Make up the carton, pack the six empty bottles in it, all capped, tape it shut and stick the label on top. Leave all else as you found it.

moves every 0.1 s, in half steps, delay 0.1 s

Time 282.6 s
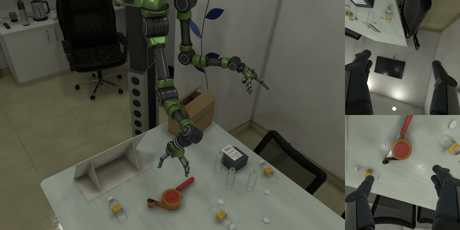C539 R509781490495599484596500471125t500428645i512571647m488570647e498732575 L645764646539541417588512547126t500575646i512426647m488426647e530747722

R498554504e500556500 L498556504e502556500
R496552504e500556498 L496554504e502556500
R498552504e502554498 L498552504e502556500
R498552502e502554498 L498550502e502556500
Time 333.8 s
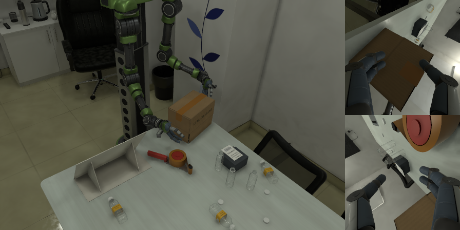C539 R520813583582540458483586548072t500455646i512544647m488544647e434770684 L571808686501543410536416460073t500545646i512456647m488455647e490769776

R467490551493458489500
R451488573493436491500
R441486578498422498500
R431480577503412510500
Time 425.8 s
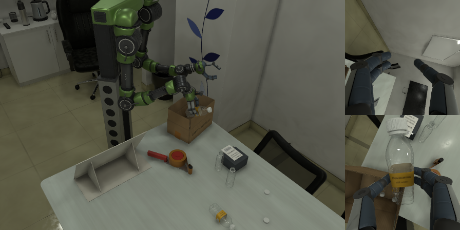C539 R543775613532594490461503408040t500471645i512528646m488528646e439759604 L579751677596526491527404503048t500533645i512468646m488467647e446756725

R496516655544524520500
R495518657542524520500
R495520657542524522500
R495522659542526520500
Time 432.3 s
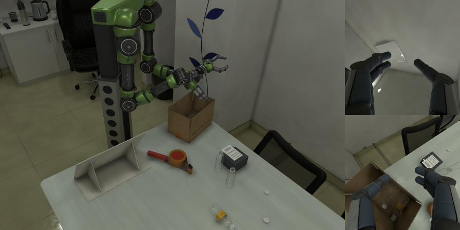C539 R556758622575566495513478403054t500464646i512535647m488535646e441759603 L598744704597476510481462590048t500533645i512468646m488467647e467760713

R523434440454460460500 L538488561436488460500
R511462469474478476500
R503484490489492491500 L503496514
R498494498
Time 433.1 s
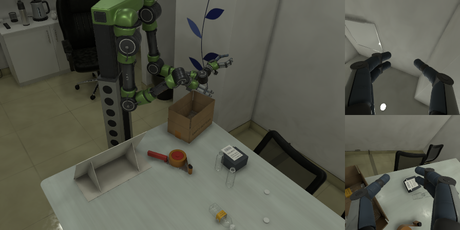C539 R559750614586551497523455414054t500464646i512535647m488535646e442760604 L603742712590464523472493596048t500533645i512468646m488467647e475759710

hold
R508468473478484482500 L517494527472494481500
R515438446457468466500 L537490555444490461500
R523410424437454452500 L556486579421486445500
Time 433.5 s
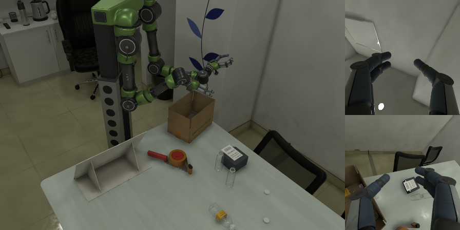C539 R560746611590544499525446420054t500464646i512535647m488535646e443760604 L605741716587460530470506595048t500533645i512468646m488467647e480759708

R524402417431450448500 L562488587414484440500
R520398418425450449500 L562488587410482438500
R515398418423452449500 L560486587410480436500
R509396419419454449500 L560486585410478436500
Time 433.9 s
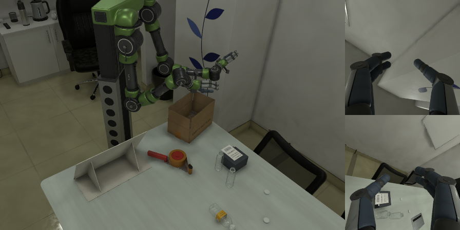C539 R565727597597517515521410461054t500464646i512535647m488535646e452760602 L616739732565456562476565572048t500533645i512468646m488467647e498754705

R505396419417456451500 L562486585412478436500
R502396417413458452500 L564486582412476434500
R498396418409460454500 L566486582412476434500
R496396416408460456500 L566486582412476434500
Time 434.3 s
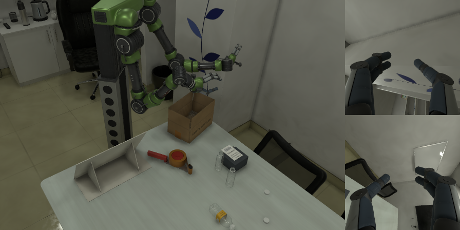C539 R566712585595504532503400504054t500464646i512535647m488535646e464758595 L625738744544470585496594535048t500533645i512468646m488467647e516746704

R490396417404462457500 L566486582412476434500
R486394415400464459500 L564488584411476432500
R482394415398466461500 L564488584411474432500
R480392415394466464500 L564486586411474432500
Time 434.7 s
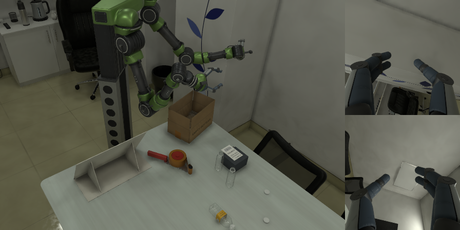C539 R564696572587505549475419553054t500464646i512535647m488535646e476752581 L636737758525503597531594489048t500533645i512468646m488467647e531735710

R480390417394468466500 L564486588411474432500
R478390418392468466500 L563486591413474432500
R476388418393470468500 L561486591413474432500
R472388418391472468500 L559486591413474432500
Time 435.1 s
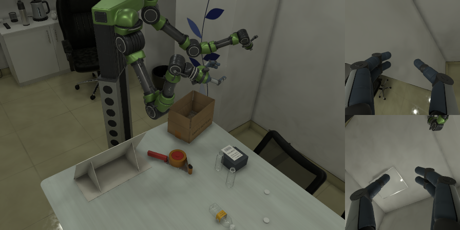C539 R561678558579522557451467581054t500464646i512535647m488535646e487741563 L647736772519541589566562457048t500533645i512468646m488467647e541724721

R471392422397474471500 L554488587419476433500
R477422444426482479500 L538490565441482451500
R485454469 L519494536467490471500
hold
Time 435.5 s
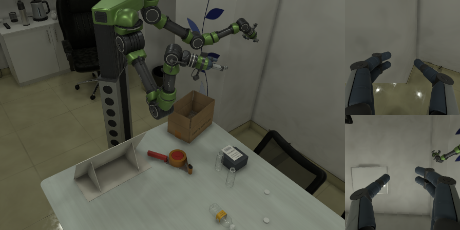C539 R557665548577538552440512579054t500464646i512535647m488535646e491729549 L654735783525565572584522451048t500533645i512468646m488467647e544717731

R498496498496500498500
hold
hold
hold
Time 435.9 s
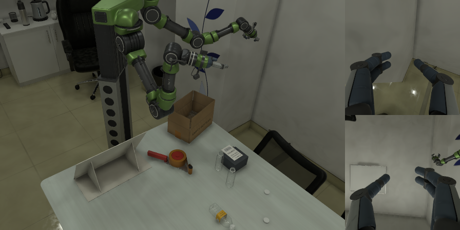C539 R558664548577538551440514579054t500464646i512535647m488535646e491729549 L655736783526565571585520451048t500533645i512468646m488467647e544718732

hold
hold
R496498502 L496500502
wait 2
B500499498
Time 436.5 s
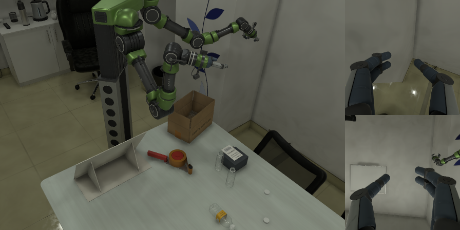C539 R558664548577538551440514579054t500464646i512535647m488535646e491729549 L655736783526565571585520451048t500533645i512468646m488467647e544718732

B501498492
B502495484
R496500496 B503493474
B504490465
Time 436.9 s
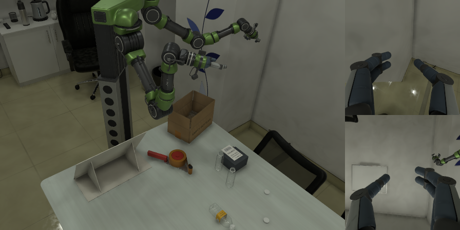C539 R554664544578539549443514581054t500464646i512535647m488535646e487729545 L659736776528565570583520448048t500533645i512468646m488467647e547718726

B505487456
B505485449
B506483442
B507481436
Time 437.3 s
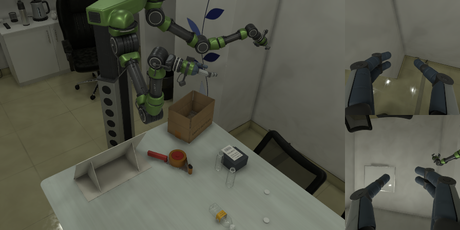C539 R539665523584539538454514588054t500464646i512535647m488535646e470729533 L673736740537565566576520438048t500533645i512468646m488467647e556718703

B507479430
B507478424
B507477420
B508476417
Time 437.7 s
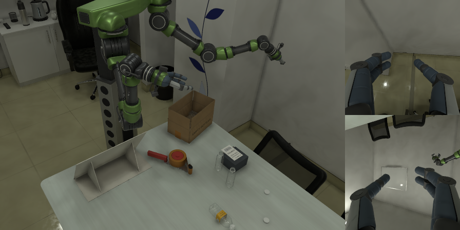C539 R505664493591539517476514596054t500464646i512535647m488535646e443729520 L686736672552565555559520422048t500533645i512468646m488467647e563718668

B508475415
B509475413
B508475413
B508475414
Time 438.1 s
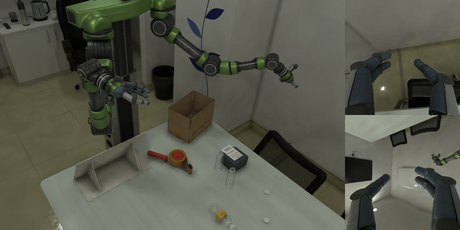C539 R462665471592538495500514599054t500464646i512535647m488535646e409729512 L681736600564565541538520410048t500533645i512468646m488467647e562718626

B508475416
B508476419
B508477423
B507479427
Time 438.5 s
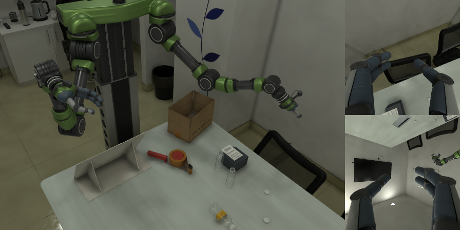C539 R417665460588538473523514596054t500464646i512535647m488535646e376729513 L661736535572565525516520403048t500533645i512468646m488467647e551718588

B507481433
B506482439
B506484446
B505486453
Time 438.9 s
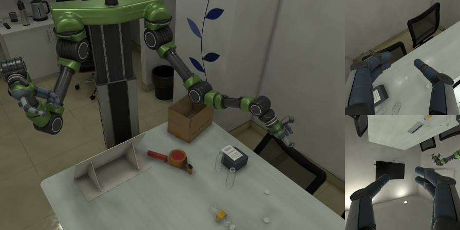C539 R383665459582538458540514591054t500464646i512535647m488535646e351729518 L635736489575565512498520402048t500533645i512468646m488467647e537718561

B504489461
B503492470
B502494479
B501497488
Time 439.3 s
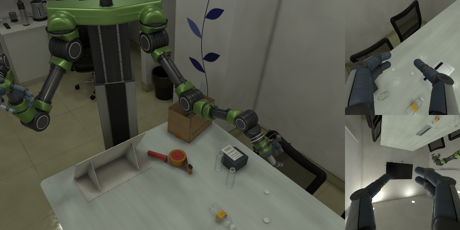C539 R365665461578538451548514587054t500464646i512535647m488535646e339729523 L620735468576565505490520403048t500533645i512468646m488467647e528718548

hold
hold
hold
hold
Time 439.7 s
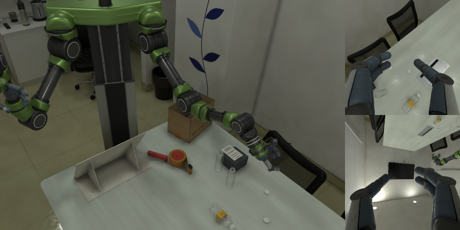C539 R364664462577538450549514586054t500464646i512535647m488535646e338729523 L618736466576565504488520403048t500533645i512468646m488467647e527718547

hold
hold
hold
hold
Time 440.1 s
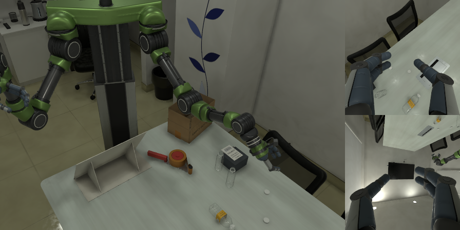C539 R364665462577538450549514586054t500464646i512535647m488535646e338729523 L618736466576565504488520403048t500533645i512468646m488467647e527718547

hold
hold
R500502502 L500502502
R498508502e504510498 L498508502e502504498
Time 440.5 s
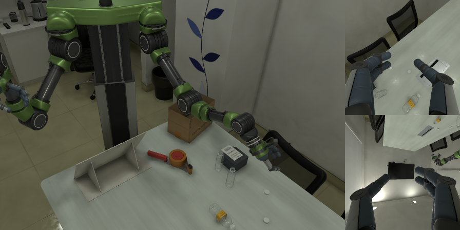C539 R364664462577538450549514586054t500464646i512535647m488535646e338729523 L618736466576565504488520403048t500533645i512468646m488467647e527718547

R498518502e504518498 L498516502e502514498
R498526504e502528498 L498526502e502526498
R500536504e502538498 L498534502e502534498
R500544504e502546498 L500544502e502542498
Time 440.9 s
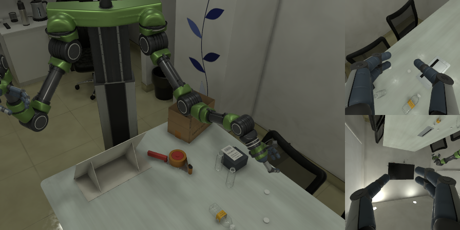C539 R364668462577538450549514586054t500464646i512535647m488535646e338733523 L618740466576565504488520403048t500533645i512468646m488467647e527722547

R500552502e504554500 L500552504e502550498
R500560502e506560503 L500560504e500554498
R500566502e507566507 L500564504e500554500
R498562504e507562505 L498562502e500554498
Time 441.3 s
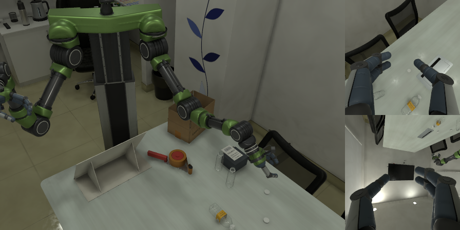C539 R364679462578538450549514586054t500464646i512535647m488535646e339742524 L618751466576565504488520403048t500533645i512468646m488467647e527730547

R498556504e504558502 L498556502e500552498
R498552504e502554498 L498552502e500550498
R498552502e502554498 L498552502e502550498
R500554502e504556498 L500552502e502550498
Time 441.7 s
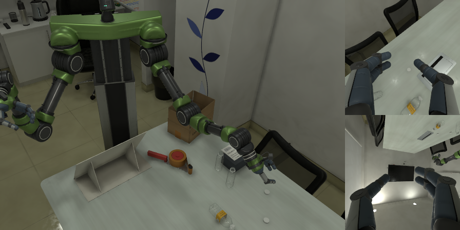C539 R364687462577538450549514586054t500464646i512535647m488535646e339752525 L618759466576565504488520403048t500533645i512468646m488467647e527739548

R500556502e504556500 L500554502e502552498
R500554502e504556498 L500552502e502552498
R500554502e502556500 L500554504e500554498
R498552504e502554498 L498554504e500552498
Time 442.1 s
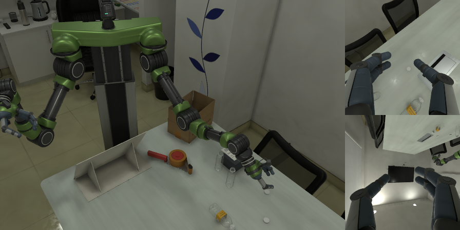C539 R364696462577538450549514586054t500464646i512535647m488535646e339761524 L618768466576565504488520403048t500533645i512468646m488467647e527748548

R498552504e502554498 L498552504e500552498
R498552504e502554498 L498552502e502550498
R500556502e504556500 L500554502e502552498
R500554502e504556498 L500554502e502552496
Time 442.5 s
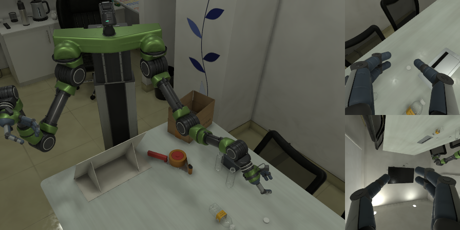C539 R364705462577538450549514586054t500464646i512535647m488535646e339769525 L618776466576565504488520403048t500533645i512468646m488467647e527757548

R500554502e502556498 L500554502e502552498
R498556502e502556500 L500554502e500552498
R498554502e502556500 L498554502e500552498
R498554502e502556500 L498552502e500552498
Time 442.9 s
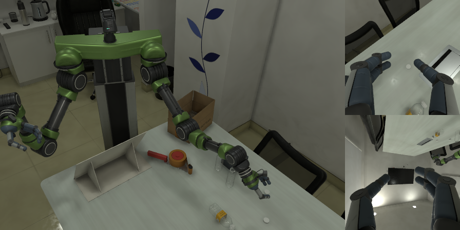C539 R364716462577538450549514586054t500464646i512535647m488535646e339779525 L618787466576565504488520403048t500533645i512468646m488467647e527766548

R500550504e502554496 L498552502e500552498
R500554504e502556498 L500552502e502552498
R500556502e502558498 L500556502e502554498
R500558502e502558500 L500556502e500556498
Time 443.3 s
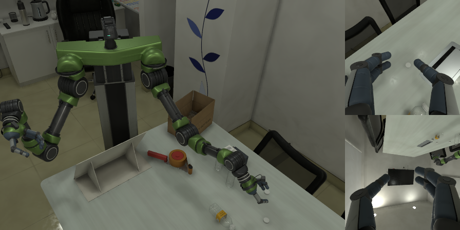C539 R364724462577538450549514586054t500464646i512535647m488535646e339787524 L618796466576565504488520403048t500533645i512468646m488467647e527775547

R500556502e502558498 L498556502e500556498
R500558502e502560500 L498558502e500556498
R498556502e502558500 L498556502e500556498
R498558502e502558500 L500556504e500554498
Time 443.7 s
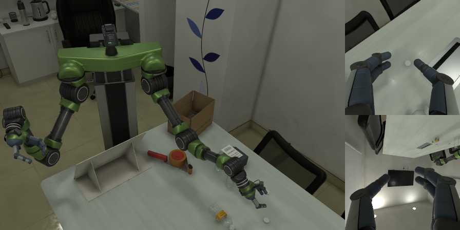C539 R364733462577538450549514586054t500464646i512535647m488535646e339797524 L618804466576565504488520403048t500533645i512468646m488467647e527785547

R498556502e502556500 L500554502e500554498
R500554504e502556498 L500554502e502554498
R500556504e502558498 L500556502e500554498
R500556502e502558500 L498558502e500556498
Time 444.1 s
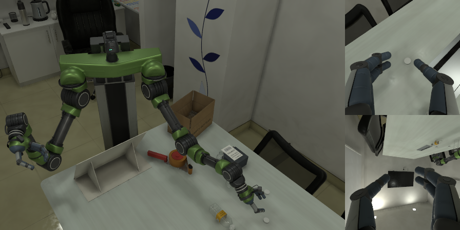C539 R364742462577538450549514586054t500464646i512535647m488535646e339806524 L618813466576565504488520403048t500533645i512468646m488467647e527794547

R500556502e502558500 L498556502e500554498
R498552502e502554498 L498552502e500552498
R498544502e499548492 L500542502e502550496
R498534502e497538490 L500534502e502542496
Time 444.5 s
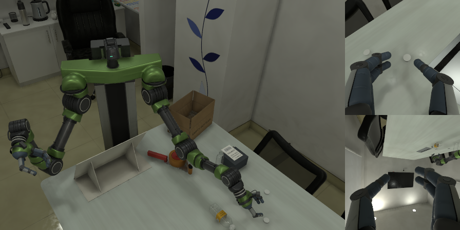C539 R364751462577538450549514586054t500464646i512535647m488535646e339815524 L618822466576565504488520403048t500533645i512468646m488467647e527803547

R500524502e499528492 L500524502e502530496
R500516502
hold
hold
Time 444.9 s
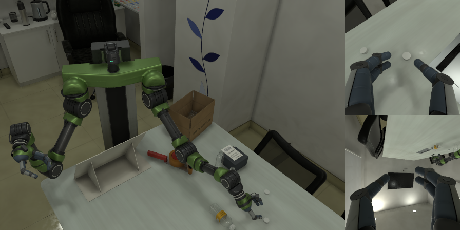C539 R364754462577538450549514586054t500464646i512535647m488535646e338818523 L618825466576565504488520403048t500533645i512468646m488467647e527807547

hold
L498502502
hold
hold
L522530496500508500500
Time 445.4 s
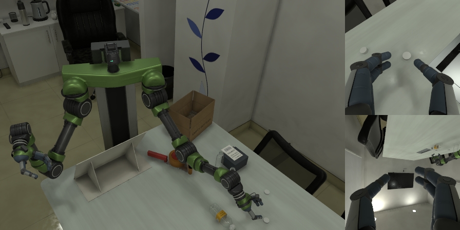C539 R364754462577538450549514586054t500464646i512535647m488535646e338819523 L618825466576565504488520403048t500533645i512468646m488467647e527807547

L543560490500516500500
L563586488500518500500
L565588490500514500500t500496500i500504500m500504500
L552568495t500495500i500505500m500505500
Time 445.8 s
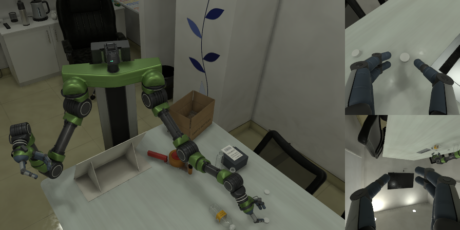C539 R364754462577538450549514586054t500464646i512535647m488535646e338819523 L626837464576565499481520404047t500533645i512469646m488468647e532803547

L532542499t500495500m500505500
L514518503498502500500t500495500i500505500m500505500
Lt500495500i500505500m500505500
Lt500495500m500505500
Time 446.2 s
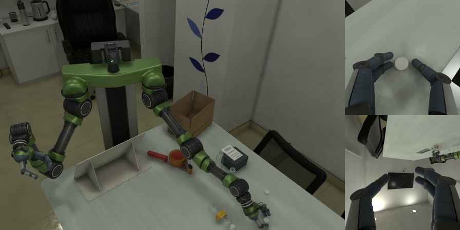C539 R364754462577538450549514586054t500464646i512535647m488535646e338819523 L631842463576565497479520404035t500526645i512475646m488474647e535798547

Lt500495500i500505500m500505500
R500498502 L500500502t500495500i500504500m500505500
Lt500496500i500504500m500505500
Lt500501500i500505500m500501500
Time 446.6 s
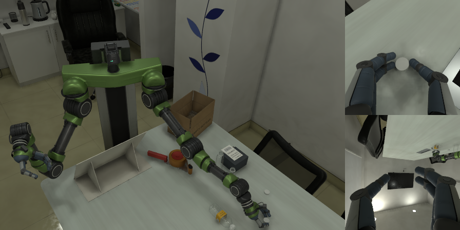C539 R364754462577538450549514586054t500464646i512535647m488535646e338819523 L631842463576565497479520404026t500522646i512480646m488478647e535798547

Lt500501500
Li500504500m500500499
Li500505500
hold
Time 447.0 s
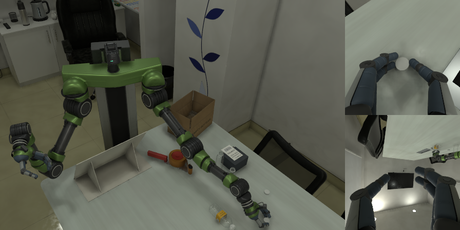C539 R364754462577538450549514586054t500464646i512535647m488535646e338819523 L631842463576565497479520404024t500523645i512484646m488478647e535798547

Li500505500
L498494502i500505500
L498484502i500505500
L496464502i500505500
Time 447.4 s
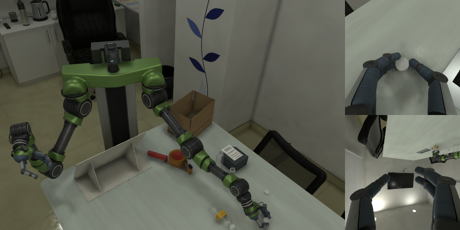C539 R364754462577538450549514586054t500464646i512535647m488535646e338819523 L631842463576565497479520404022t500523646i512489647m488478646e535798547

L490436501i500505500
L482424502i500502500
L476426502t500496499i500502499m500503500
L478446504t500492498i500503498m500505499
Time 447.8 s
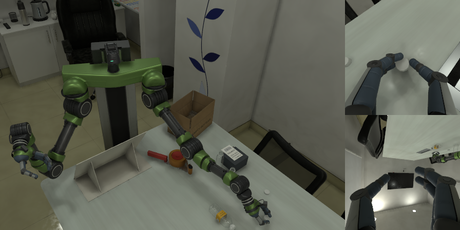C539 R364754462577538450549514586054t500464646i512535647m488535646e338819523 L629833463576565497479520404020t500523646i512494647m488478646e534800547

L484468503t500490497i500505497m500507498
Lt500492498
Li500503499m500509498
hold
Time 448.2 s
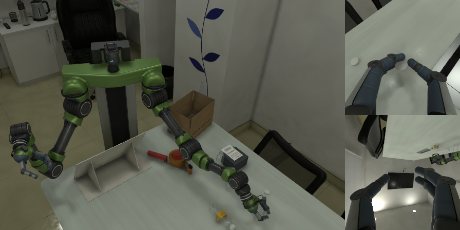C539 R364754462577538450549514586054t500464646i512535647m488535646e338819523 L627828463576565497479520404014t500519645i512498644m488477647e533801547

Lm500510497
Lm500511497
hold
hold
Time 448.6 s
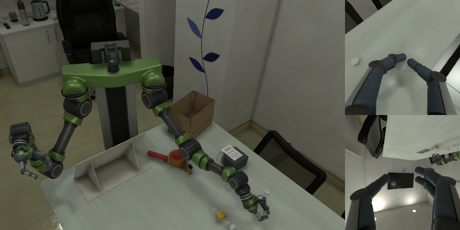C539 R364754462577538450549514586054t500464646i512535647m488535646e338819523 L627828463576565497479520404013t500519645i512499644m488478647e533801547

L500496500
hold
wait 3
R498496502 L498494502
R498484502e502486498 L498484502e502482498
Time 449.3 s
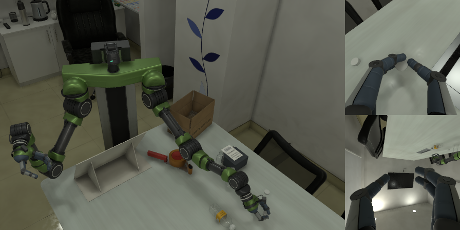C539 R364754462577538450549514586054t500464646i512535647m488535646e338819523 L627827463576565497479520404013t500519645i512499644m488478647e533801547

R498466502e502468498 L498466502e502464498
R500446504e502448496 L500446502e502446498
R500432504e499436492 L500430502e502438496
R500434504e499438492 L500432502e502438496
